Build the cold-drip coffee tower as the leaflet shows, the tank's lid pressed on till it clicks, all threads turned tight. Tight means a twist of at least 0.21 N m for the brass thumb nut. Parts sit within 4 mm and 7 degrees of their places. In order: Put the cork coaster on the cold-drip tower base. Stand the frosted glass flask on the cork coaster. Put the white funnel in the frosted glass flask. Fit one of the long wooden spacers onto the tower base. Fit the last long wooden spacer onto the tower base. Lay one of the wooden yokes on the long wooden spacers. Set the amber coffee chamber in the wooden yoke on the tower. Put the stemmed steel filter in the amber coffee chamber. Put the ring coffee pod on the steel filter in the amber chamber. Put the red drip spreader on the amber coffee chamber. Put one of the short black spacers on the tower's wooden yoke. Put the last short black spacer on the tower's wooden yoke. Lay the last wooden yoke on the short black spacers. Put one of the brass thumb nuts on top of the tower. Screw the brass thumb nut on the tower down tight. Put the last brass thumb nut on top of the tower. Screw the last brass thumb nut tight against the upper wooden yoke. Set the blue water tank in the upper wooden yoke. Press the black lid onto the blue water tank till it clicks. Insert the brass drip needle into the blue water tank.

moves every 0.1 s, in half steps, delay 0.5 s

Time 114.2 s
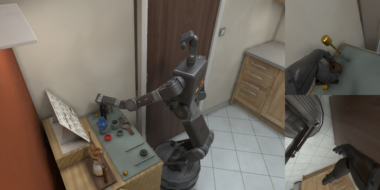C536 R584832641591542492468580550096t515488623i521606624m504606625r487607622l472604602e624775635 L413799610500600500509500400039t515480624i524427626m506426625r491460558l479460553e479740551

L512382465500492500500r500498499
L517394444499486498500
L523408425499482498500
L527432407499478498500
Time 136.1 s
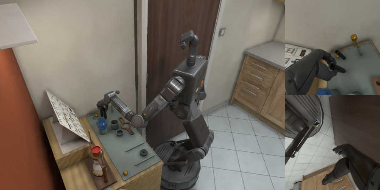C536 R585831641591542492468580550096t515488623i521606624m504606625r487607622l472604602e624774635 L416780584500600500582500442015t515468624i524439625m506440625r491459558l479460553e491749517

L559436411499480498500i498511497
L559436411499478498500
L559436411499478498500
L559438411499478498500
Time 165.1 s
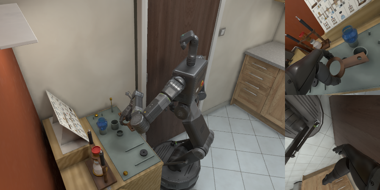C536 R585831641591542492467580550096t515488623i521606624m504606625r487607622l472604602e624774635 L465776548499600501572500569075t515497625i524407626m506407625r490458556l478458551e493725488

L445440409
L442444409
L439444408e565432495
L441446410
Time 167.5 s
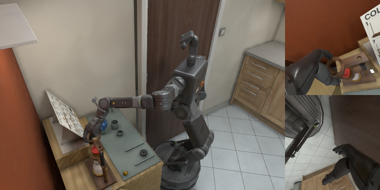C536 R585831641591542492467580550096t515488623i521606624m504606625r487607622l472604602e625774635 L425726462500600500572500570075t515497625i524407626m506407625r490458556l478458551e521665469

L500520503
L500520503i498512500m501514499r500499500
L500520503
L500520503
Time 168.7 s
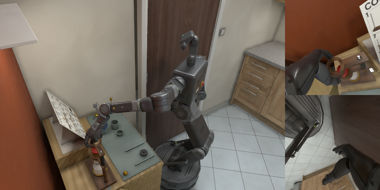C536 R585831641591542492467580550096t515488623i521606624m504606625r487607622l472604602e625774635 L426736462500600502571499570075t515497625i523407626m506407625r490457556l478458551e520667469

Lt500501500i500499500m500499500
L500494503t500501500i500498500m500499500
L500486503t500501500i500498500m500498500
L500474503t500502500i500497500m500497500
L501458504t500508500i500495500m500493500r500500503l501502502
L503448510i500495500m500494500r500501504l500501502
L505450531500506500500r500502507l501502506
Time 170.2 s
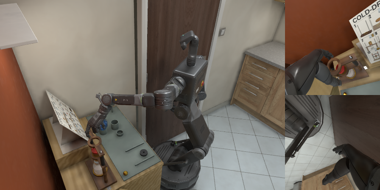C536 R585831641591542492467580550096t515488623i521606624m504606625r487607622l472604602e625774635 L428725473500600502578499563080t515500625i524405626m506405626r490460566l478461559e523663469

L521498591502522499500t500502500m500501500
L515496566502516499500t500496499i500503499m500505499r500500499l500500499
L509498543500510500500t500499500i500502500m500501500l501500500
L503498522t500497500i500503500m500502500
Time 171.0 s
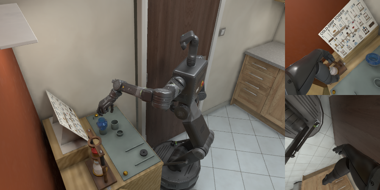C536 R585831641591542492467580550096t515488623i521606624m504606625r487607622l472604602e624775635 L437723512500600501594499535048t515485624i523422625m506423625r490460566l478461559e521663470

L498500504499502498500
L496500508499504498500t500499500
L490502514500508500500
L483504522498512501500e482526496
L479506530498516501500e472540495
L473508539497520502500e463552497
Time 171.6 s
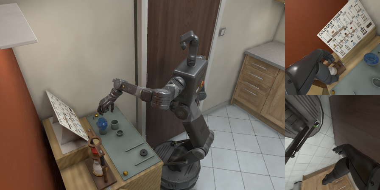C536 R585831641591542492467580550096t515488623i521606624m504606625r487607622l472604602e625775635 L437724513500600501594499534049t515485624i523421626m506422625r490460566l479461560e520663470

L468510545497524502500e458560500
L466512552495528503500e452572505
L465512557495530503500e448582510
L461512562496532505500
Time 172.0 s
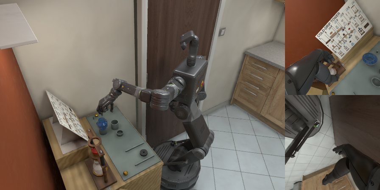C536 R585831641591542492467580550096t515488623i521606624m504606625r487607622l472604602e625775635 L436724515500600501596499529048t515485624i523421626m506422625r490460566l479461560e518665470

L460514565498532504500
L462518564498530504500
L465518564498530504500
L468520565498528504500e454600550
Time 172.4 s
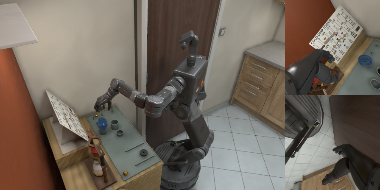C536 R585831641590542492467580550096t515488623i521606624m504606625r487607622l472604602e624775635 L430726523499600499599501514048t515485624i523421626m506422625r490460566l479461560e510677470

L471522563500526503500e459602559
L476528559501524502500e466600563
L479530557500522500500e473596569
L485532555499520498500e478588572
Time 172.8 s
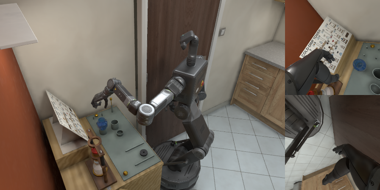C536 R585831641591542492467580550096t515488623i521606624m504606625r487607622l472604602e625775635 L423729534496600497600503493048t515485624i523421626m506422625r490460566l479461560e499696475

L489532554500518497500e483580573
L493532549502518496500e490570569
L497532544501516494500e495562565
L501528539501514494500e497550558
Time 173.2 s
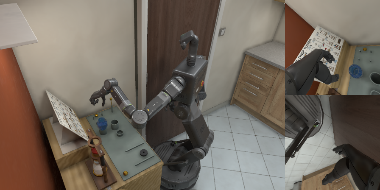C536 R585831641591542492467580550096t515488623i521606624m504606625r487607622l472604602e625774635 L417734546494600498597505475048t515485624i523421626m506422625r490460566l479461560e491716486

L503526535499510496500e499540550
L504520527500508497500e501532539
L504514519500506497500e502524530
L503508510
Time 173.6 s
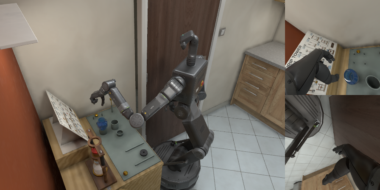C536 R585832641591542492467580550096t515488623i521606624m504606625r487607622l472604602e625774635 L414741556496600499593503463048t515485624i523421626m506422625r490460566l479461560e487732500

hold
hold
L501498504500502500500
hold
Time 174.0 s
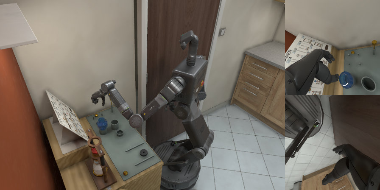C536 R585832641591542492467580550096t515488623i521606624m504606625r487607622l472604602e625775635 L415746562499600500589501455048t515485624i523421626m506422625r490460566l479461560e486740510

hold
Le501508512
Le503522532
Le506532550
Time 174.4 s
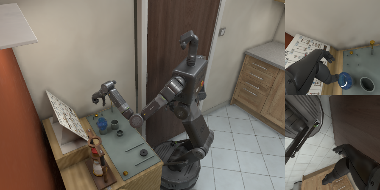C536 R585831641591542492467580550096t515488623i521606624m504606625r487607622l472604602e624774635 L415747563500600500589500454048t515485624i523421626m506422625r490460566l479461560e487742512

L501498502e506532557
Le504526554
hold
hold
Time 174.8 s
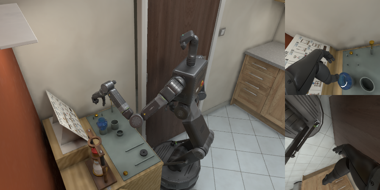C536 R585831641591542492467580550096t515488623i521606624m504606625r487607622l472604602e624774635 L415747564500600500588500453048t515485624i523421626m506422625r490460566l479461560e487742513

hold
hold
hold
L500490503t500497500i500503500m500503500
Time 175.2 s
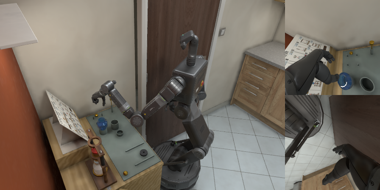C536 R585831641591542492467580550096t515488623i521606624m504606625r487607622l472604602e624774635 L415747563500600500588500453048t515485624i523421626m506422625r490460566l479461560e488748523

L501486504t500495500
L497496512t500498500m500502500
L489514523t500495499i500503499m500503499
L479540540t500501500i500501500m500501500
L471562555500502500500t500501500m500499500
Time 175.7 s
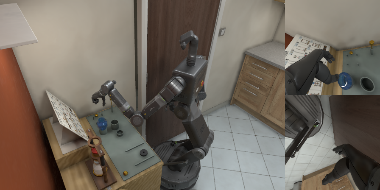C536 R585831641591542492467580550096t515488623i521606624m504606625r487607622l472604602e624775635 L415747563500600500588500453048t515485624i523421626m506422625r490460566l479461560e488749524

L466580566m500499500
L462586571m500499500
L461592572500502500500
L459594573
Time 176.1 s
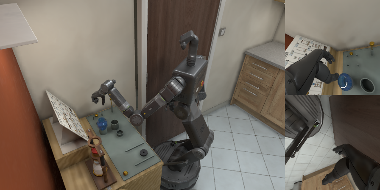C536 R585831641591542492467580550096t515488623i521606624m504606625r487607622l472604602e624775635 L414747565500600500588500453041t515481624i523425625m506425625r490460566l479461560e487748525

L461596572500504503500
L462594571
L466596569
L466592563501502502500
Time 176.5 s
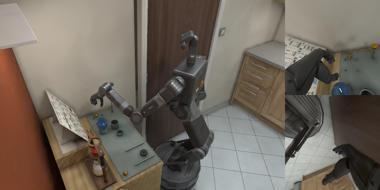C536 R585831641591542492467580550096t515488623i521606624m504606625r487607622l472604602e625775635 L407761576501600500588499453042t515481624i523425626m506425625r490460566l479461560e487750532

L474580550
L481562536
L490540520
L496520508
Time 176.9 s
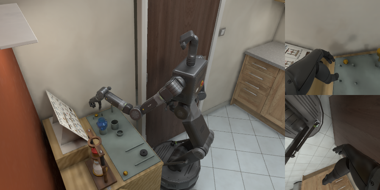C536 R584831641591542492467580550096t515488623i521606624m504606625r487607622l472604602e625775635 L399780590501600500587499451042t515481624i523425626m506425625r490460566l479461560e486750543

hold
hold
hold
hold
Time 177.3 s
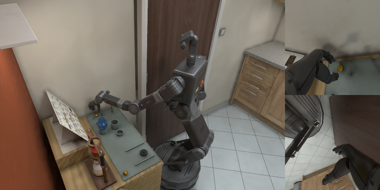C536 R584832641591542492467580550096t515488623i521606624m504606625r487607622l472604602e624775635 L394796600501600500586499450042t515481624i523425626m506425625r490460566l479461560e484746553

hold
L502498499
L502498496
hold
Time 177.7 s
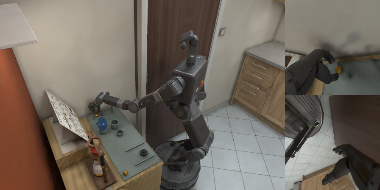C536 R584831641591542492468580550096t515488623i521606624m504606625r487607622l472604602e624775635 L393799601500600500586500450042t515481624i523425626m506425625r490460566l479461560e483745555

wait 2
L503508500t500499500i500501500m500502500
L503518500t500496500i500503500
L503536500t500499500i500501500
L500544500
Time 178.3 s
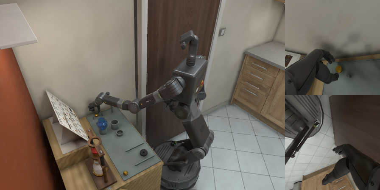C536 R584831641591542492468580550096t515488623i521606624m504606625r487607622l472604602e624775635 L393799600500600500587500450042t515481624i523425626m506425625r490460566l479461560e484745554

L500542500
L500530500t500498500i500504500m500502500
L501514502t500496500i500506500m500505500
L501506502i500506500
Lt500496500i500506500m500505500
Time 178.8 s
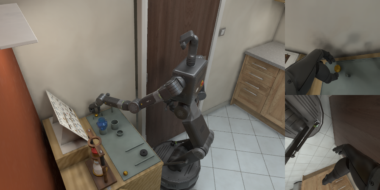C536 R584831641591542492468580550096t515488623i521606624m504606625r487607622l472604602e624775635 L394802600500600500587500450038t515479624i523427626m506426625r490460566l479461560e484745555

Lt500496500i500506500m500505500
Lt500496500i500502499m500505500
Lt500501500m500505500
Lt500499500i500503500m500501500
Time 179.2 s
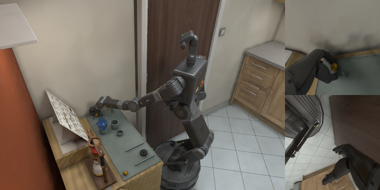C536 R584831641591542492468580550096t515488623i521606624m504606625r487607622l472604602e624775635 L393809600500600500587500450034t515478624i523430626m506429625r490460566l479461560e483743557

Lt501491498i499507499m500503498r500500499l500500499
Lt501483496i499509498m500505497r500500497l500500497
Lt501486497i499506498m500504498
Lt501486497i499507498m500505499r500500497l501500497
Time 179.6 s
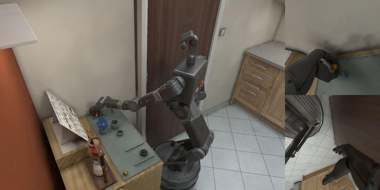C536 R584832641591542492468580550096t515488623i521606624m504606625r487607622l472604602e624775635 L393810600500600500587500450026t515475624i524435626m506434625r490460566l479461560e483743557

L500496500r500500497l501500498
L500486500t501486496i499508498m500506498l500500498
L500472500500498500500t501485496r500500497l500500498
L502448496500494500500l500500498
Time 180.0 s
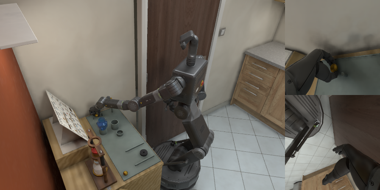C536 R584832641591542492468580550096t515488623i521606624m504606625r487607622l472604602e624775635 L393810600500600500587500450023t515475624i524437626m506436625r490460565l479461558e483743557

L504430485500488500500i498509497r500499497l500499498
L508424460500476500500t501483495i498510497m499507497l500499498
L511428433500466500500t502481494i498511496m499508496
L514432416500460500500r499499499l500499499
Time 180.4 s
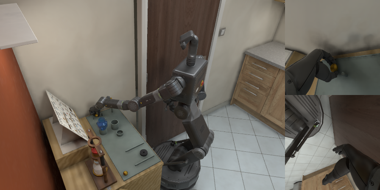C536 R584832641591542492468580550096t515488623i521606624m504606625r487607622l472604602e624775635 L393809600500600500587500450023t515474624i524437626m506436625r490460561l479461555e483743557

L515434411500458500500m500508497r499499499l500499499
L517436410499456498500
L517438410499456498500
L514436409499456498500r500499499l500499499
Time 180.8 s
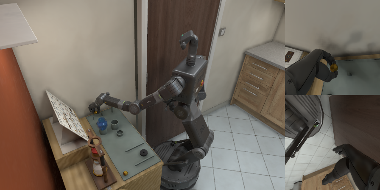C536 R584832641591542492468580550096t515488623i521606624m504606625r487607622l472604602e624775635 L394798597500600500590500457023t515474624i524437626m506436625r491459558l479460553e485748552

L514436409499456498500
L514436409499456498500
L515438411500458500500
L515438411500458500500
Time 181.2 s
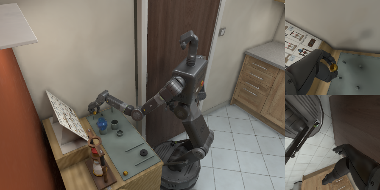C536 R584831641591542492468580550096t515488623i521606624m504606625r487607622l472604602e624775635 L397785580500600501599500484022t515473624i524437625m506436625r490458557l478459551e490753542

L514438409499458498500
L514436409499456498500
L514434409499456498500
L515436411499456498500
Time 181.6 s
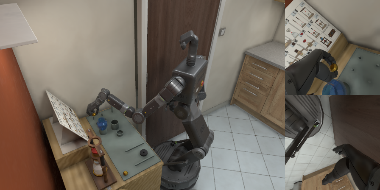C536 R584831641591542492468580550096t515488623i521606624m504606625r487607622l472604602e624775635 L400773562500600500599500513022t515473624i524437625m506436625r490458556l478458551e491754536

L515436411499456498500
L515436411497456500500t501482495r500499500
L515436411498456501500
L515438411500458500500
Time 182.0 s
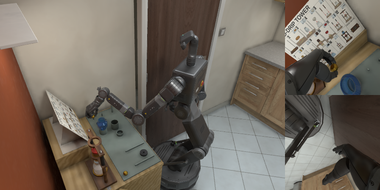C536 R584831641591542492468580550096t515488623i521606624m504606625r487607622l472604602e624775635 L402762544500600501591500541022t515473624i524437625m506436625r490458556l478458551e489752531

L515436411500458500500
L515436411499458498500
L515436411497456500500e472458503
L515436411499456498500e467456523
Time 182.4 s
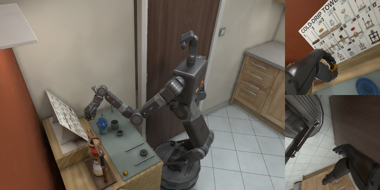C536 R585831641591542492467580550096t515488623i521606624m504606625r487607622l472604602e624775635 L405749526500600501575500566022t515473624i524437625m506436625r490457556l478458551e486747527

L514438414500458500500e466450524
L514442419499460498500e470446506
L511450426497464500500e477448495
L509476444497470500500e486468500
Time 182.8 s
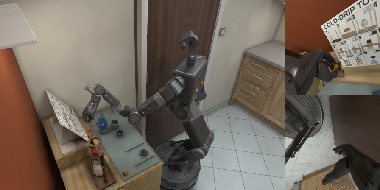C536 R585831641591542492467580550096t515488623i521606624m504606625r487607622l472604602e625775635 L408738508500600501553500585022t515473624i524437625m506436625r490457556l478458551e481740522

L507498461498478501500e493486510
L503514480498486501500e497502517
L501516494500492500500e500506514
L501510502e501506509
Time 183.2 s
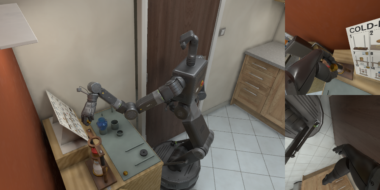C536 R585831641591542492467580550096t515488623i521606624m504606625r487607622l472604602e625774635 L411726491500600501527499596022t515473624i524437625m506436625r490457556l478458551e475730525

hold
hold
hold
hold
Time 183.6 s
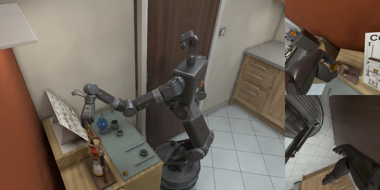C536 R585831641591542492467580550096t515488623i521606624m504606625r487607622l472604602e625774635 L413724482500600500511500599022t515473624i524437625m506436625r490457556l478458551e473726526

L501498504
hold
hold
L501496504
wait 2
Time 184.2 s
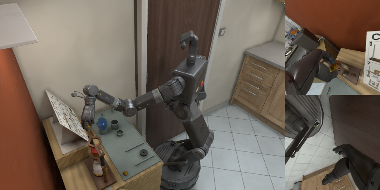C536 R585831641591542492467580550096t515488623i521606624m504606625r487607622l472604602e625774635 L413726481500600501509499600022t515473624i524437625m506436625r490457556l478458551e473726527

hold
L501504502497500502500
L500512500e505514511
L498520501497500502500e504516519
L500522503e504514519
L501520502e504514517
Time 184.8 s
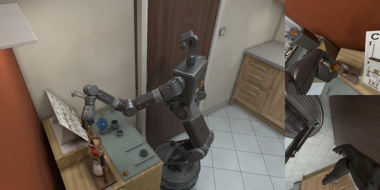C536 R585831641591542492467580550096t515488623i521606624m504606625r487607622l472604602e625774635 L413726482500600501509499600022t515473624i524437625m506436625r490457556l478458551e473726527

L501516502e503510515
L500510503e503506510
hold
hold
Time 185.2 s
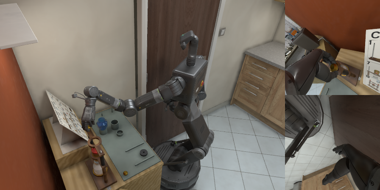C536 R585831641591542492467580550096t515488623i521606624m504606625r487607622l472604602e625774635 L412729482499600499509501600022t515473624i524437625m506436625r490457556l478458551e473729529

hold
L500498503499546498500t500483495m500507497e508520514
L500500503499592498500t500485496i498510497m500506498
L501500504497622500500t500487497i498509497m501505498
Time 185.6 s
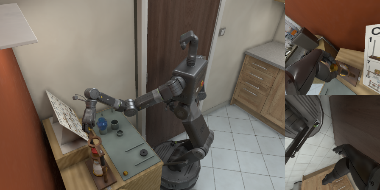C536 R585831641591542492467580550096t515488623i521606624m504606625r487607622l472604602e625775635 L412732482499600499509502600022t515473624i524437625m506436625r490457556l478458551e474731532

L501498502497624500500t501488497
L501498502496626498500
L501498502498626497500i499508498m500505499
L500498503499626498500t501488497m500504499e508480428
L501498502499624498500
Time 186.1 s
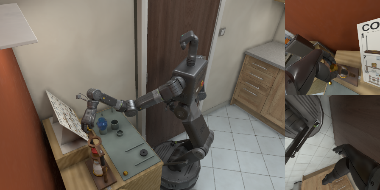C536 R585832641591542492467580550096t515488623i521606624m504606625r487607622l472604602e625775635 L412732482499600499536501593022t514473624i524437625m506436625r490457556l478458551e475734533

L500498500499624498500
L500498500499624498500
L498498501500620497500t500488498i499507498
L498498501500612497500t499490498m500502499
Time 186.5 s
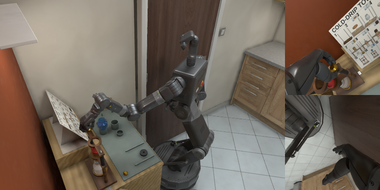C536 R585831641591542492467580550096t515488623i521606624m504606625r487607622l472604602e625775635 L412732482499600498593501536023t514474624i523437625m507436625r490457556l478458551e478737525

L500498500502552499500t499495499i499503499m500501500
L500500500501472502500t499500500i500499500m500499500
L500500503501410502500t499501500m500499500
L501500502503384500500t499501500i500499500m500498500
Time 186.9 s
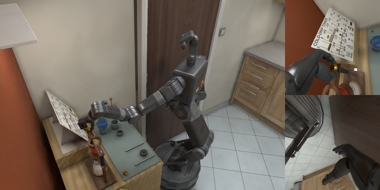C536 R585831641591542492467580550096t515488623i521606624m504606625r487607622l472604602e625774635 L412732482499600497589500455023t516474624i524437625m507436625r490457556l478458551e479728511

L502500503503376500500t500502500i500498500m500497500
L502498503502376499500i500497500e504558568
L500498503502374499500m500498500
L500496503500374500500t500500499i500496500m500498500r500501502l500501501
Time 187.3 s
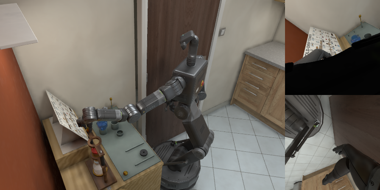C536 R585831641591542492467580550096t515488623i521606624m504606625r487607622l472604602e625774635 L412732482499600498567500426025t517475625i524436626m507436625r490457556l478458551e479720504

L500498503500374500500t500498500m500498500r500500504l500500503
L500498503500374500500r500501505l500502504
L500498503499376498500t500495500i500506500m500505500r500502508l501503508
L500496503499374498500t499494500i500506500m500505500e464450550
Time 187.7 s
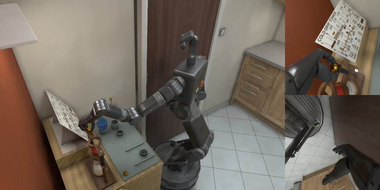C536 R585831641591542492467580550096t515488623i521606624m504606625r487607622l472604602e625774635 L413732482499600499600501496030t515478625i524434626m507433625r490457556l478458551e480735515

L500494503499416498500t499497500i499503500m500502500l501501504e467450560
L498496504499504498500t501493498i499502499m499502499
L501498504499580498500t503486496i499505498m499505497r500500497l501499498
L503498500499618498500t503486496i499506498m499507497
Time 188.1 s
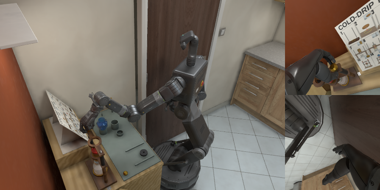C536 R585831641591542492467580550096t515488623i521606624m504606625r487607622l472604602e625775635 L413733482499600501570500571032t516477624i524430626m507431625r490457559l478459553e479738526

L503496500500624500500t501489497r500500497l501500497
L500496500500624500500t500486496i499506498m500507497r500500497l500500497
L498496501498624501500t499483495i499507498m500507497
L500496503500624503500t499482495i499508498r500500497l500500498
